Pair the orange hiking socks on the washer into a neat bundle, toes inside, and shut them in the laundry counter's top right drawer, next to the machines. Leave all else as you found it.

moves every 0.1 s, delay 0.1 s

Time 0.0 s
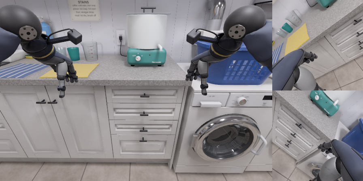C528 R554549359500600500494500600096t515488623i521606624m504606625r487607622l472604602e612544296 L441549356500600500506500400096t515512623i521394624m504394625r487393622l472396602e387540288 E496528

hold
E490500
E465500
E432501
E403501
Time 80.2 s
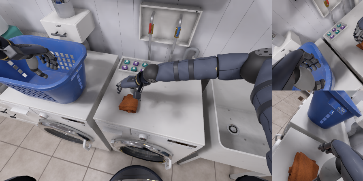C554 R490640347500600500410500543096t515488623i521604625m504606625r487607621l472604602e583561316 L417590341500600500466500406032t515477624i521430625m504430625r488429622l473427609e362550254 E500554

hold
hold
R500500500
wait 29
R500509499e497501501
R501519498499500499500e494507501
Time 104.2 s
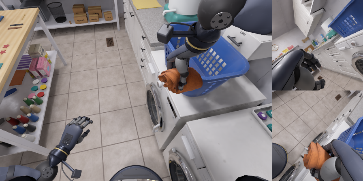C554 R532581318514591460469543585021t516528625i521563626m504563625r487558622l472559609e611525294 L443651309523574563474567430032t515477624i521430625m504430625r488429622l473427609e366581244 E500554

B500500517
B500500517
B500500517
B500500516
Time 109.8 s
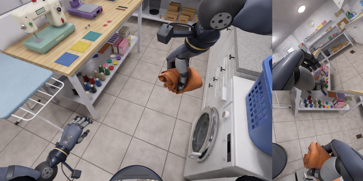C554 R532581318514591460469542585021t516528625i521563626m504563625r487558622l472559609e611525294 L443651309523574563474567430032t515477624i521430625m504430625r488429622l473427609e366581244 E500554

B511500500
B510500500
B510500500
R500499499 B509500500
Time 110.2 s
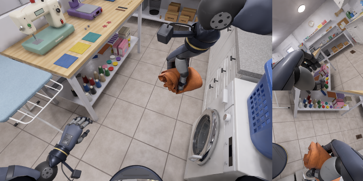C554 R532581318514590460469543585021t516528625i521563626m504563625r487558622l472559609e611525293 L443651309523574563474567430032t515477624i521430625m504430625r488429622l473427609e366581243 E500554

B508500500
B507500500
B506500500
B505500500
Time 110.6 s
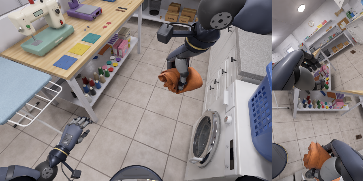C554 R532581318514590460469543585021t516528625i521563626m504563625r487558622l472559609e611525294 L443651309523574563474567430032t515477624i521430625m504430625r488429622l473427609e366581243 E500554

hold
hold
B501500500
B502500500
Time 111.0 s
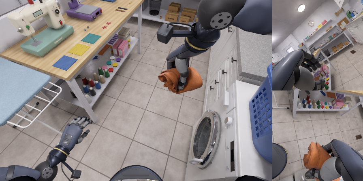C554 R532581318514590460469543585021t516528625i521563626m504563625r487558622l472559609e611525294 L443651309523574563474567430032t515477624i521430625m504430625r488429622l473427609e366581243 E500554

B504500500
B505500501
B507500501
B508500500
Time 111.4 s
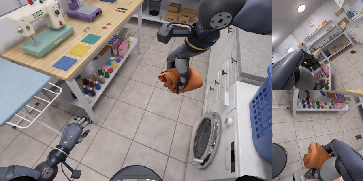C554 R532581318514591460469543585021t516528625i521563626m504563625r487558622l472559609e611525294 L443651309523574563474567430032t515477624i521430625m504430625r488429622l473427609e366581244 E500554

B509500500
B509500500
B510500500
B511500500
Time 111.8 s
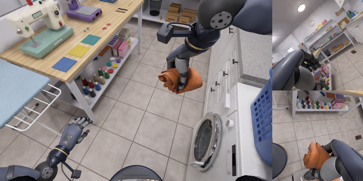C554 R532581318514591460469543585021t516528625i521563626m504563625r487558622l472559609e611525294 L443651309523574563474567430032t515477624i521430625m504430625r488429622l473427609e366581244 E500554

B511500500
B510500500
B509500500
B509500500
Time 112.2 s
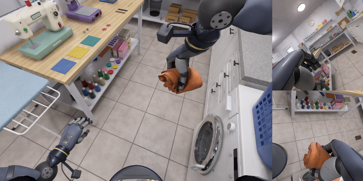C554 R532581318514590460469543585021t516528625i521563626m504563625r487558622l472559609e611525294 L443651309523574563474567430032t515477624i521430625m504430625r488429622l473427609e366581244 E500554

B508500500
B506500500
B505500500
B504500500
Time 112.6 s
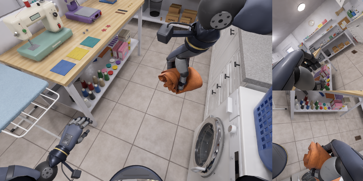C554 R532581318514590460469543585021t516528625i521563626m504563625r487558622l472559609e611525294 L443651309523574563474567430032t515477624i521430625m504430625r488429622l473427609e366581243 E500554

hold
hold
B501500500
B503500500
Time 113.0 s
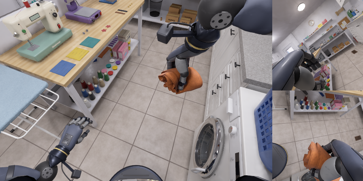C554 R532581318514590460469543585021t516528625i521563626m504563625r487558622l472559609e611525294 L443651309523574563474567430032t515477624i521430625m504430625r488429622l473427609e366581244 E500554

B505500500
B506500500
B507500500
B508500500
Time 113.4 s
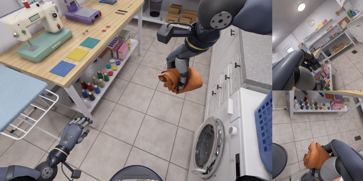C554 R532581318514591460469543585021t516528625i521563626m504563625r487558622l472559609e611525294 L443651309523574563474567430032t515477624i521430625m504430625r488429622l473427609e366581243 E500554

B509500500
B510500500
B511500500
B511500501
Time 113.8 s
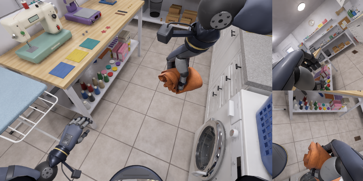C554 R532581318514591460469542585021t516528625i521563626m504563625r487558622l472559609e611525295 L443651309523574563474567430032t515477624i521430625m504430625r488429622l473427609e366581244 E500554

B510500501
B510500500
B509500500
B508500500
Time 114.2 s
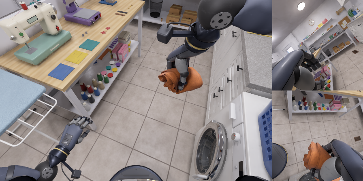C554 R532581318514590460469543585021t516528625i521563626m504563625r487558622l472559609e611525294 L443651309523574563474567430032t515477624i521430625m504430625r488429622l473427609e366581244 E500554

B507500500
B506500500
B505500500
hold
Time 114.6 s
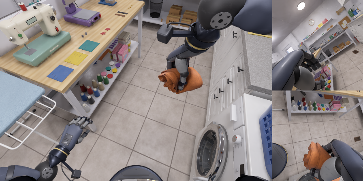C554 R532581318514590460469543585021t516528625i521563626m504563625r487558622l472559609e611525294 L443651309523574563474567430032t515477624i521430625m504430625r488429622l473427609e366581244 E500554

hold
B501500500
B502500500
B504500500
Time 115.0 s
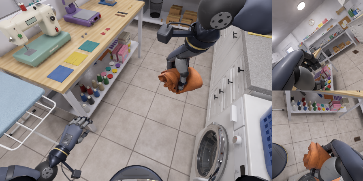C554 R532581318514591460469542585021t516528625i521563626m504563625r487558622l472559609e611525294 L443651309523574563474567430032t515477624i521430625m504430625r488429622l473427609e366581244 E500554

B505500500
B507500500
B508500500
B509500500
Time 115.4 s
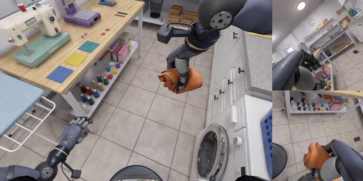C554 R532581318514591460469543585021t516528625i521563626m504563625r487558622l472559609e611525294 L443651309523574563474567430032t515477624i521430625m504430625r488429622l473427609e366581244 E500554

B509500500
B510500500
B511500500
B511500500
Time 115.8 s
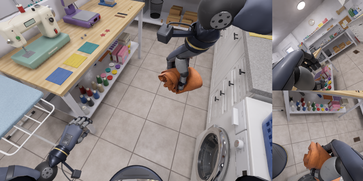C554 R532581318514591460469543585021t516528625i521563626m504563625r487558622l472559609e611525294 L443651309523574563474567430032t515477624i521430625m504430625r488429622l473427609e366581244 E500554

B510500500
B509500500
B509500500
B508500500
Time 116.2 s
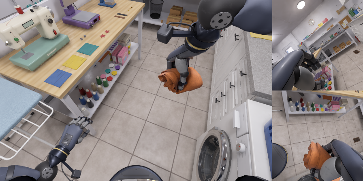C554 R532581318514590460469543585021t516528625i521563626m504563625r487558622l472559609e611525293 L443651309523574563474567430032t515477624i521430625m504430625r488429622l473427609e366581243 E500554

B506500501
B505500501
B504500500
hold
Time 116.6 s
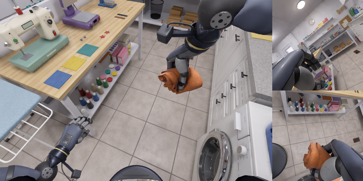C554 R532581318514590460469543585021t516528625i521563626m504563625r487558622l472559609e611525294 L443651309523574563474567430032t515477624i521430625m504430625r488429622l473427609e366581244 E500554

hold
B501500500
B503500500
B505500500
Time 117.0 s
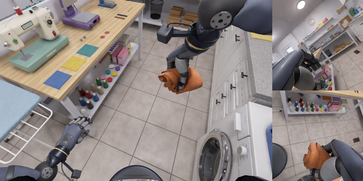C554 R532581318514591460469542585021t516528625i521563626m504563625r487558622l472559609e611525294 L443651309523574563474567430032t515477624i521430625m504430625r488429622l473427609e366581244 E500554

B506500500
B507500500
B508500500
B509500500
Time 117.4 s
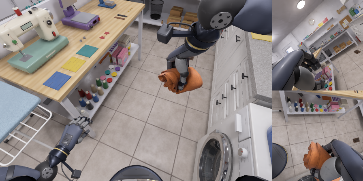C554 R532581318514590460469543585021t516528625i521563626m504563625r487558622l472559609e611525294 L443651309523574563474567430032t515477624i521430625m504430625r488429622l473427609e366581244 E500554

B510500500
B511500500
B511500500
B510500501
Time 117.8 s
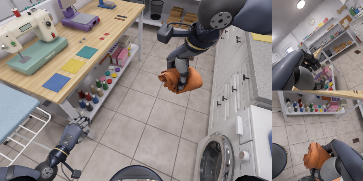C554 R532581318514591460469543585021t516528625i521563626m504563625r487558622l472559609e611525294 L443651309523574563474567430032t515477624i521430625m504430625r488429622l473427609e366581244 E500554

B510500501
B509500500
L500500500 B508500500
B507500500
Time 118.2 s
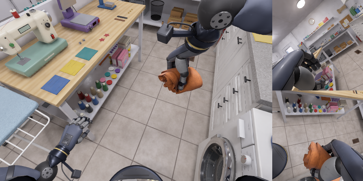C554 R532581318514590460469543585021t516528625i521563626m504563625r487558622l472559609e611525294 L443651309523574563474567430032t515477624i521430625m504430625r488429622l473427609e366581244 E500554

B506500500
B505500500
hold
hold
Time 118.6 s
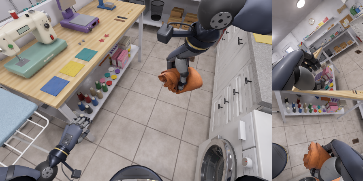C554 R532581318514590460469543585021t516528625i521563626m504563625r487558622l472559609e611525294 L443651309523574563474567430032t515477624i521430625m504430625r488429622l473427609e366581243 E500554

B501500500
B502500500
B504500500
B505500500
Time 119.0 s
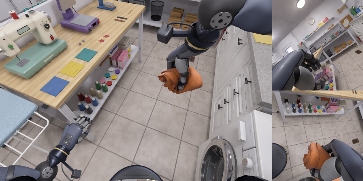C554 R532581318514591460469542585021t516528625i521563626m504563625r487558622l472559609e611525294 L443651309523574563474567430032t515477624i521430625m504430625r488429622l473427609e366581244 E500554

B507500500
B508500500
B509500500
B509500500
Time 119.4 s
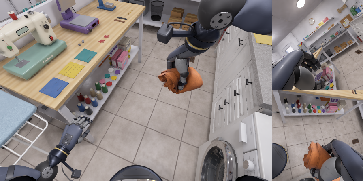C554 R532581318514591460469543585021t516528625i521563626m504563625r487558622l472559609e611525294 L443651309523574563474567430032t515477624i521430625m504430625r488429622l473427609e366581244 E500554

B510500500
B511500500
B511500500
B510500500
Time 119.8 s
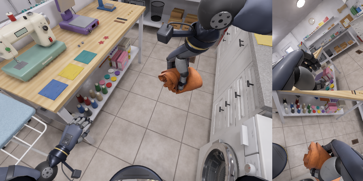C554 R532581318514591460469542585021t516528625i521563626m504563625r487558622l472559609e611525294 L443651309523574563474567430032t515477624i521430625m504430625r488429622l473427609e366581244 E500554

B509500500
B509500500
B508500500
B506500500
